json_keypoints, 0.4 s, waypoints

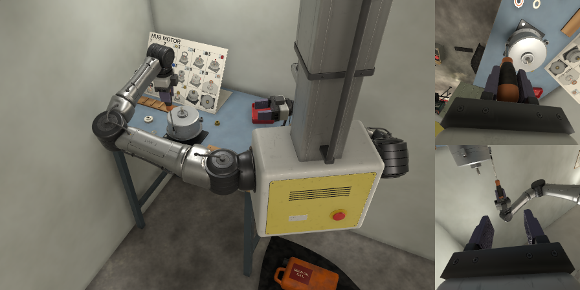R 452 63 1008, -3 100 0, -100 -3 0, 56. L 499 408 1074, 0 0 -100, 97 -25 0, 29. Base. Camera -668 272 1922, 72 -3 -69, -8 -100 -4
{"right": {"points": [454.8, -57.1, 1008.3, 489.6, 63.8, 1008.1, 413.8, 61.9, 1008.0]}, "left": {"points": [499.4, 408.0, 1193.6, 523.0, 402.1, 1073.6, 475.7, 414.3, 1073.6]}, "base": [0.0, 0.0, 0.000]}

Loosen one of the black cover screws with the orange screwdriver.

{"right": {"points": [454.8, -57.2, 1008.2, 489.7, 63.7, 1008.1, 413.9, 61.8, 1008.0]}, "left": {"points": [501.4, 407.0, 1191.9, 514.2, 389.9, 1071.9, 488.8, 424.5, 1071.9]}, "base": [-0.1, 0.0, 0.000]}
